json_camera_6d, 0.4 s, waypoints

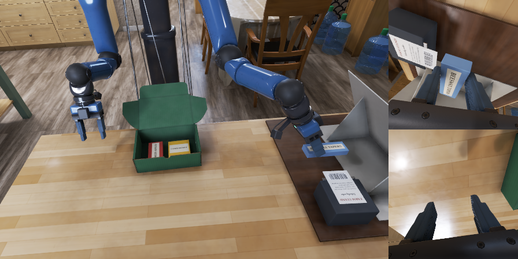R -371 24 869, 8 94 34, 99 -10 5, 60. L 382 55 746, 55 70 45, -6 -51 86, 44. Base. Camera 705, -4 -74 -67
{"right": {"position": [-0.371, 0.024, 0.869], "rotation": [-0.079, -0.339, 0.937, 0.994, -0.099, 0.048], "gripper": 0.060}, "left": {"position": [0.382, 0.055, 0.746], "rotation": [-0.832, 0.503, 0.233, -0.064, -0.505, 0.861], "gripper": 0.044}, "base": [0.000, 0.000, 0.000]}

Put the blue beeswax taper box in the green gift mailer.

{"right": {"position": [-0.373, -0.008, 0.840], "rotation": [-0.079, -0.340, 0.937, 0.994, -0.099, 0.048], "gripper": 0.060}, "left": {"position": [0.381, 0.021, 0.714], "rotation": [-0.832, 0.503, 0.234, -0.066, -0.509, 0.858], "gripper": 0.039}, "base": [0.000, 0.000, 0.000]}
